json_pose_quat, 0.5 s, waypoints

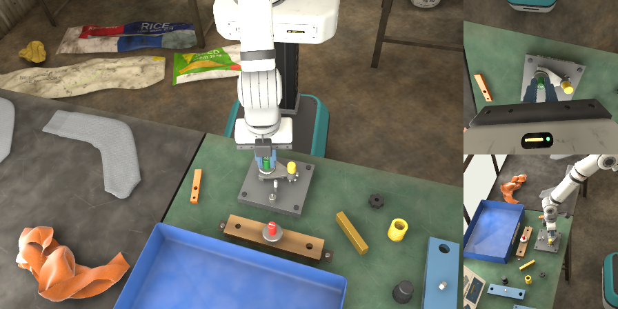R 599 106 59, -1 0 -100, -15 99 0, 15. Camera 1109 231 792, -56 -22 -80, -22 97 -12
{"arm": {"position": [0.599, 0.106, 0.059], "rotation": [0.003, 0.074, -0.997, -0.001], "gripper": 0.015}}

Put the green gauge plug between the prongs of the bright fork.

{"arm": {"position": [0.599, 0.106, 0.058], "gripper": 0.032}}
